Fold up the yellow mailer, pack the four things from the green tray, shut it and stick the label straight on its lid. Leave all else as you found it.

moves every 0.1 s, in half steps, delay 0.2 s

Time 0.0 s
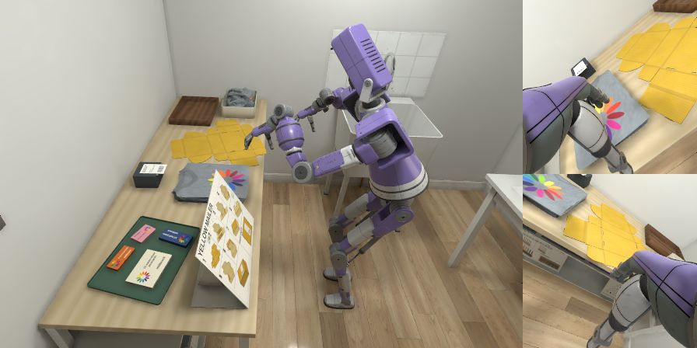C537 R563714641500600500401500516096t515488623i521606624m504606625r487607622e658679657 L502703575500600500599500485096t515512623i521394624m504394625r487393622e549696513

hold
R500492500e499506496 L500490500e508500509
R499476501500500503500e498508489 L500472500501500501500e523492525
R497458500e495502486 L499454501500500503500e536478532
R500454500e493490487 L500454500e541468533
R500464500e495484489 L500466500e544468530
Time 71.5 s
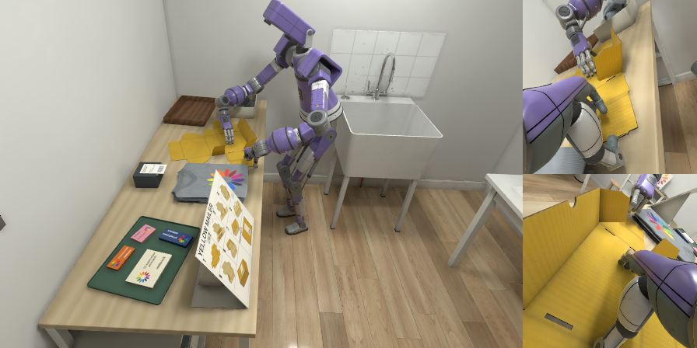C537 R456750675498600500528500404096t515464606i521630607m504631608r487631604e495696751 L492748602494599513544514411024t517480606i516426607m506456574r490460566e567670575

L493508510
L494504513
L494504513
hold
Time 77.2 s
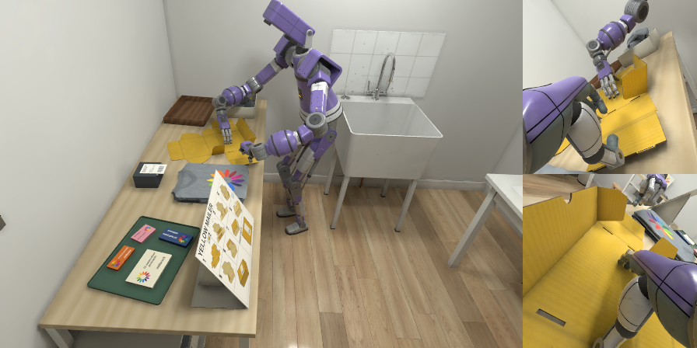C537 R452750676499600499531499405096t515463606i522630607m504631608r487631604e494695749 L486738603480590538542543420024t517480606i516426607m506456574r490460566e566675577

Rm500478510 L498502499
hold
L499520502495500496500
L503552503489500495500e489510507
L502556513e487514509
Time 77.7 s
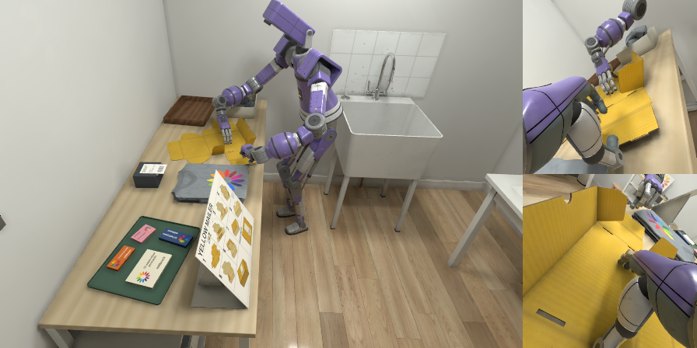C537 R452750676499600499531499405096t515463606i522630607m504631608r487631604e494695749 L486739603480591537542542420024t517480606i516426607m506456574r490460566e566675577

L493528525502500501500
L490494526513500506500
L491474522522500511500
L492466519520500510500t500501500i501505500
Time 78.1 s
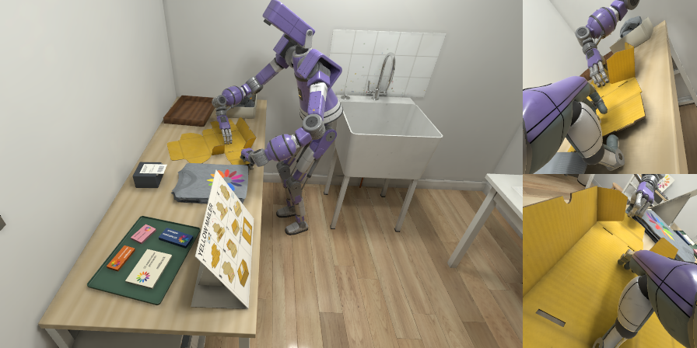C537 R452750676499600499531499405096t515463606i522630607m504631608r487631604e494695749 L486747606482592535542540419025t517481606i516426607m506456574r490460566e564678579

Rt500501500 L494466519514500508500i501511500
L494470519505500504500i500505500
Rm500478510 L495476517497500497500i500505500
Rm500478511 L494478513492500493500i501505500
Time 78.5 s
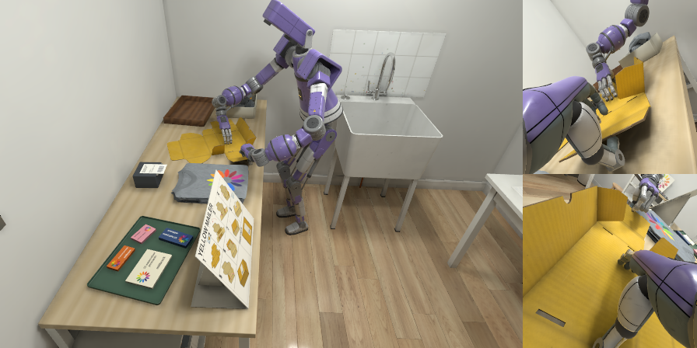C537 R452750676499600499531499405096t515463606i522630607m504631608r487631604e494695749 L485740611476585546539552424022t517482606i517433608m506456574r490460566e566678579

L495480511490500493500
L495482511487500494500i501505500
L495484509485500494500i500505500
L495486511484500491500i500505500
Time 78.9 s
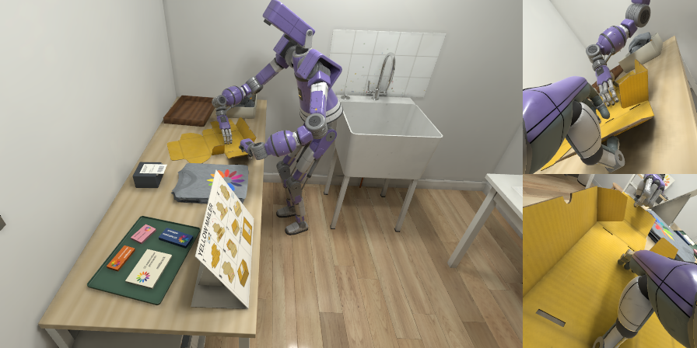C537 R452750676499600499531499405096t515464606i522630607m504631608r487631604e494695749 L484736613479589541541546421020t516482606i518438608m506456574r490460566e567674576

L495486511484500491500i501505500
L495486511484500491500i501505500
L493486510484500491500i501505500
Rm500477510 L493486510484500491500i500505500
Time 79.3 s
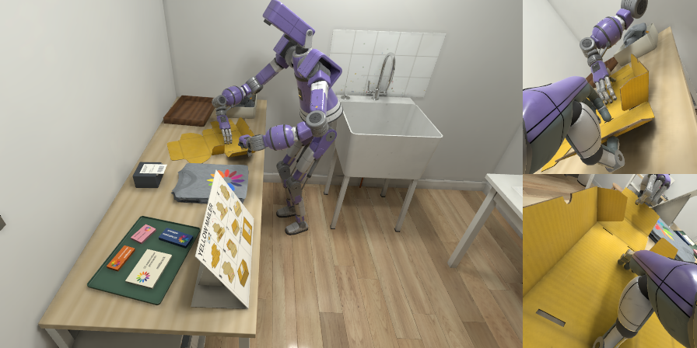C537 R452750676499600499531499405096t515464606i522630607m504631608r487631604e494695749 L484733615484594530543534416017t516482606i519443608m506456574r490460566e566669574

L493486510486500492500t500497500i500501499
L490480518482500490500t500493499i501504496m500500497r500500497e481476492
L485468535477500487500t500489498i501507494e466472494
L478460552473500486500t500490497i501507495m500500497r500500497e452476500
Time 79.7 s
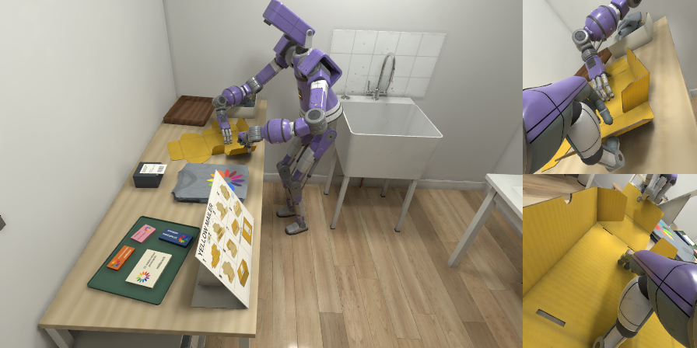C537 R452750676499600499531499405096t515464606i522630607m504630608r487631604e494695749 L483730617490598519545522413014t516481607i519448607m506456574r490460566e563666573

L475460563473500486500t501490497i502508497m500500497r500500497e439484509
L473464569475500486500t501490498i501508498m500500497r500500497
L469470574477500487500t501491498i501508498m500500497r500500497
Rm501478509 L468482578476500489500t502491496i502509495m500500497r500499497
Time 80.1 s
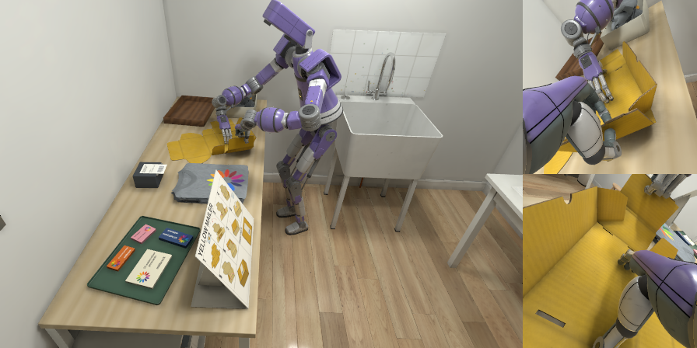C537 R452750675499600499531499405096t515464606i522630607m504630608r487631604e493695749 L479722627500600501546501411000t517470605i520454603m506456570r490460562e552662574

L468496580476498489500i502509493m500500497
L467510582479498487500t501492493i502510491m500500497r500499498
L468520578481500488500m500500497r500499498
L469530574481500488500e417508569
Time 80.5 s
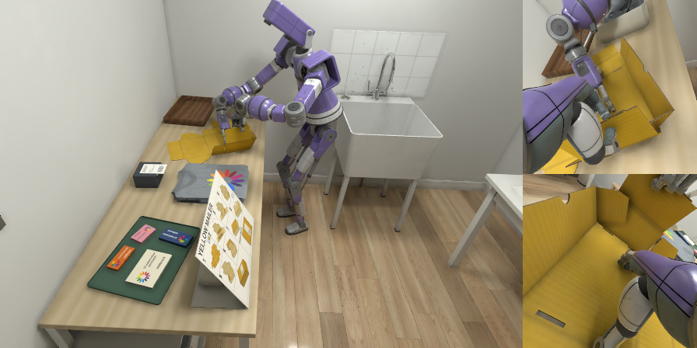C537 R453750675499600499531499405096t515464606i522630607m504630608r487631604e494695749 L474718642508598483545482413000t517467608i520453607m506455566r490459558e533662583

Rm501479509 L472542571480500490500t501494495m500500498r500499499e426508574
L481536542480500490500
L500514492481500488500
Rm501479510 L514502454477500485500t501495496i503514488r500499499
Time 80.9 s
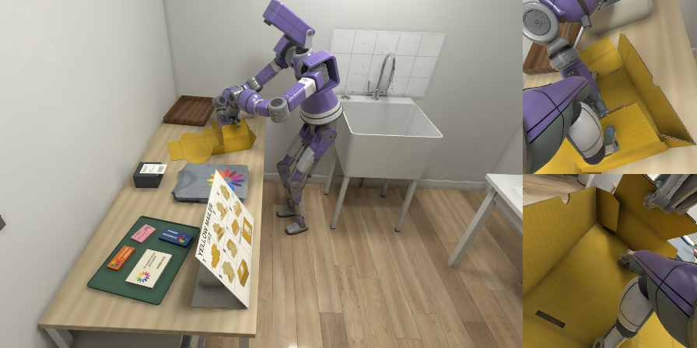C537 R453750675499600499531499405096t515464606i522630607m504630608r487631604e494695749 L469724656515594469543465417000t517466607i520450609m506455563r490458556e518663597

Rm501479510 L517510444474500484500
L515514450t500498499i501507495
L513504456508500500500t500499500i500500501r500501501
L513494456528500511500t500501500i500499501
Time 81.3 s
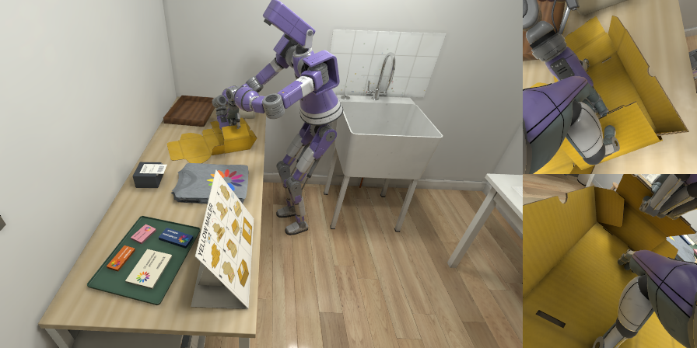C537 R453750676499600499531500405096t515464606i522630607m504630608r487631604e494695749 L472723649523585453540447425000t517466606i520451607m506455563r490457556e517661597

L513490456535500515500t500502500i500498501
R502510515 L513488456535500517500t500501500i499500500
R499478523 L513484456535500517500t500501500i500499500
R495456532512506502500 L516478453535500517500t500507500i499492500m500500502r500501502
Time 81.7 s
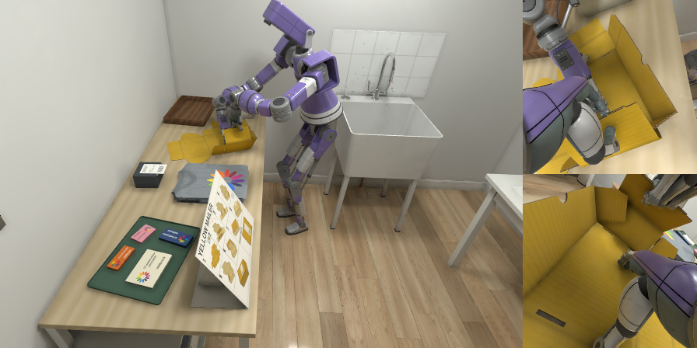C537 R452750676499600499531500405096t515464606i522630607m504630608r487631604e494695749 L474721641516593468543464417000t517467606i520449609m506455562r490458557e531661584

R492454541502518501500m501489504 L520472447535500517500t499514500i498483499m500503505r500501505
R492462548494528500500m500512495 L520458447535500517500t497520499i497480499m500501510r500502506
R494474555490530499500m499517492e525494570 L518440455531500514500t498513502i498484499m500501508r500501506
R491478558488532498500m499517492 L512444468522500511500t499505502m500499506r500501504
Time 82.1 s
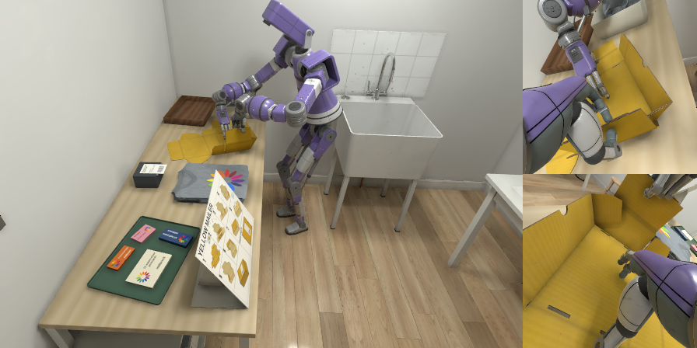C537 R451742683499600502523502403096t515464606i522630607m505610617r487631604e495693759 L477716632504600491546491412015t517478607i518437608m506457566r490459560e549660575

R490478560486534498500 L505470483511500505500t500499500r500500503
R490480560486532498500m500504498 Lt501496498
R490478560486532498500 Lt501496498
R493484544488526498500 Lt501496499
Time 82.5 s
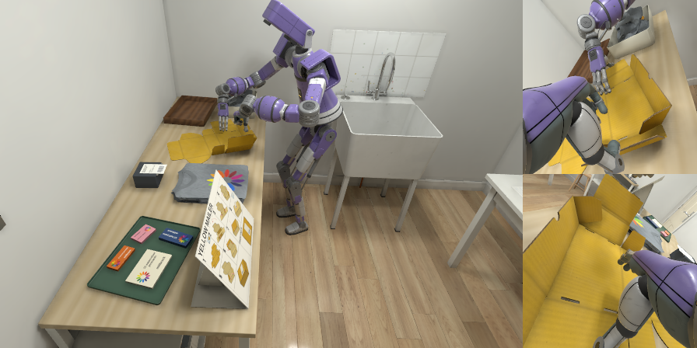C537 R450737694499600493500493400096t515464606i522630607m504629609r487631604e502692773 L479707627497600504546505411029t515485608i517425608m506457574r490460565e556657572

R498492522
hold
L500502500
hold
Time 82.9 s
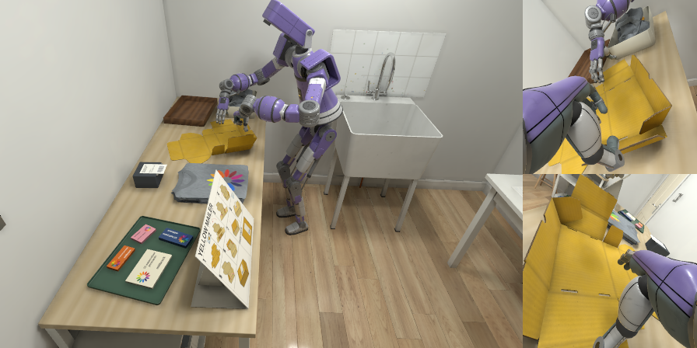C537 R448734701498599486485486402096t515464606i522630607m504630608r487631604e506691779 L479707627497600504546505411025t516481606i517425608m506457574r490460566e556657572

hold
hold
R502504501 L501500502m500500501
hold
L501500502
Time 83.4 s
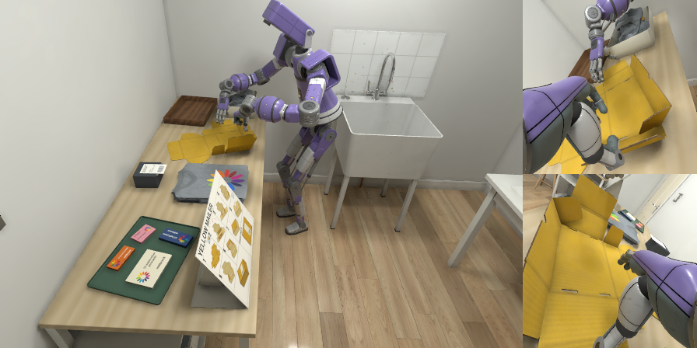C537 R448734701498599486486486402096t515464606i522630607m504630608r487631604e506691779 L479707627497600504546505411024t517480607i517425608m506457574r490460566e556657572

hold
hold
L497506516501484498500e498494499
L494512534499470498500
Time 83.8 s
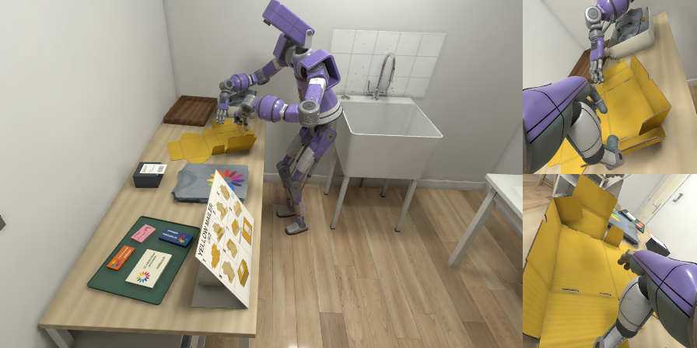C537 R449734702498599486486486402096t515464606i522630607m504630608r487631604e506691779 L479707627497600504546505411024t517480607i517425608m506457575r490460566e556657572

L491512543498462499500
R500502500 L491512543500462500500
L494512542500462500500
L494512540500462500500
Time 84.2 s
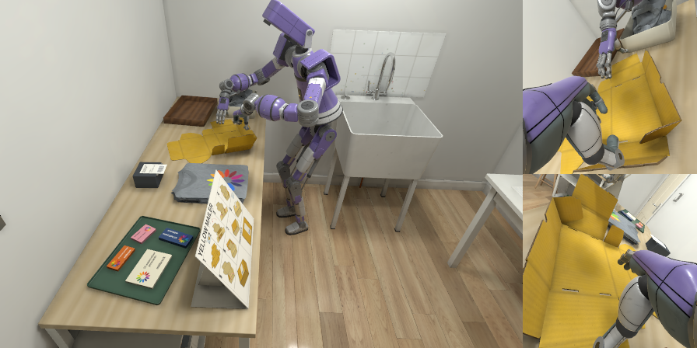C537 R449734702498599486486486402096t515464606i522630607m504630608r487631604e506691779 L478709635498600503566504425024t517480607i517425608m506457575r490460566e554657572

L494512542500462500500
L496514541500462500500
L499516537500462500500
L503518532500462500500
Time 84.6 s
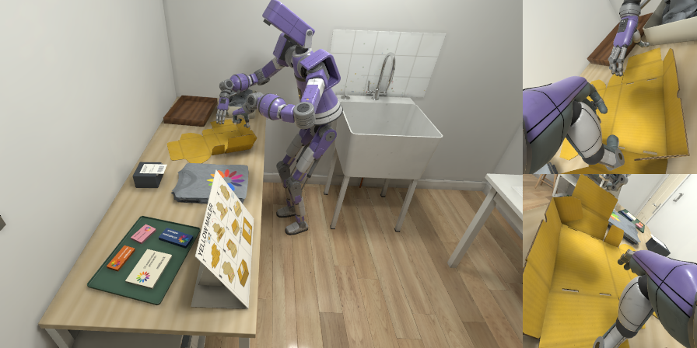C537 R448734702498599486486486402096t515464606i522630607m504630608r487631604e506691779 L476712643497600502584503446024t517480607i517425608m506457575r490460566e550662575

L510520530499462498500t500498499i500503499m500500499
L514524529499462498500t500499500i500502500e478536525
L517526528500462500500t500498499i500503499
L520528525500462500500t500500501i500500501
